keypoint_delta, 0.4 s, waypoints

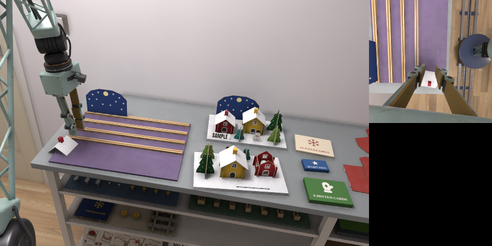R -371 730 995, 11 99 -3, -28 0 -96, 36. Camera 857, 3 57 82, 100 -5 0

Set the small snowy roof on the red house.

R426518513499500500496500501
